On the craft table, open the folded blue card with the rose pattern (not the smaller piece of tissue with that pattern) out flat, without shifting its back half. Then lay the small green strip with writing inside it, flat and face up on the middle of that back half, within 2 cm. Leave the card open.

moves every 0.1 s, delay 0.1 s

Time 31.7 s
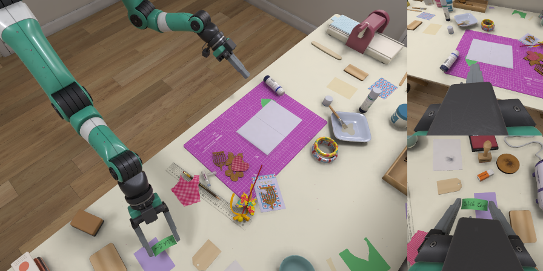C557 R469705295532577445413500450067e408649373 L534692440568557455453487413000e437664492

B503510500
B503510500
B502510500
B502510501
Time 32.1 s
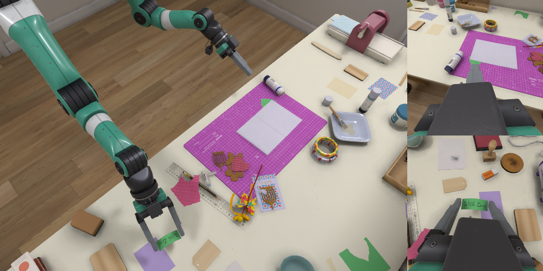C557 R471705298532577445413500450067e411649377 L537692443568557455453487413000e440664496

B503509501
B503508500
B502508500
B502507500
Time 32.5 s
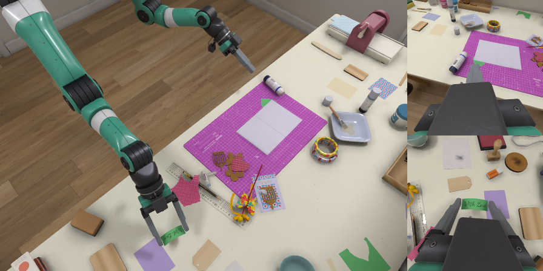C557 R474705302532577445413500450067e414649380 L540692447568557455453487413000e442664499

B502506500
B501504500
B501503500
B501503500
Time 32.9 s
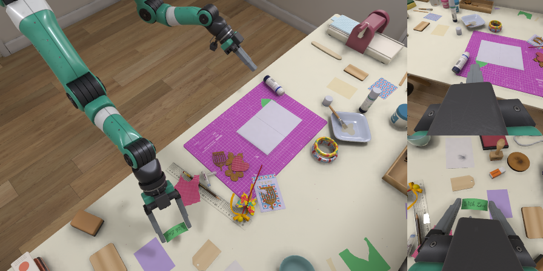C557 R476705304532577445413500450067e415649382 L541692449568557455453487413000e444664501

hold
hold
B500501500
B501502500
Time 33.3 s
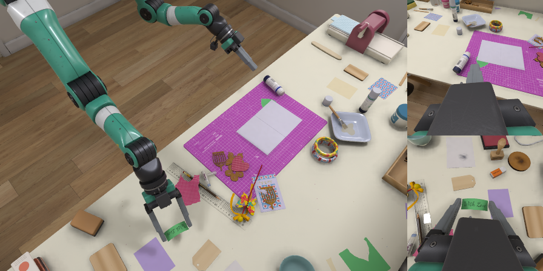C557 R476705304532577445413500450067e416649383 L541692449568557455453487413000e444664502

B501504500
B501505500
B502506500
B502507500
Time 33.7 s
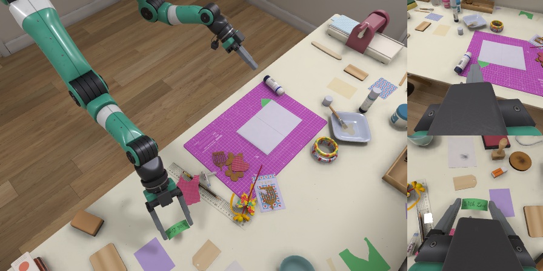C557 R477705306532577445413500450067e417649384 L542692451568557455453487413000e445664503

B502508500
B502508500
B503509500
B503510500
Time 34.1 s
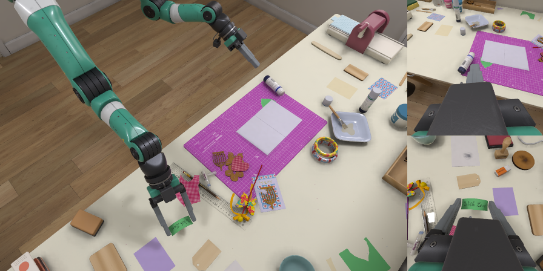C557 R479705308532577445413500450067e419649387 L545692453568557455453487413000e447664506

B503510500
B503510500
B503510500
B503510501
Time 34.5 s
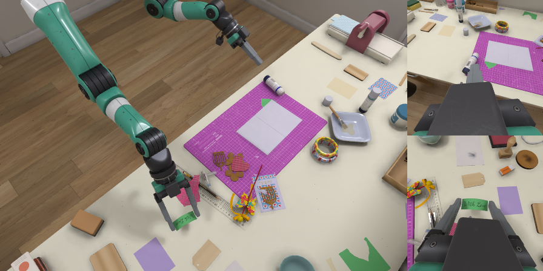C557 R482705312532577445413500450067e421649390 L548692457568557455453487413000e450664509

B503510501
B503510500
B503509500
B502508500
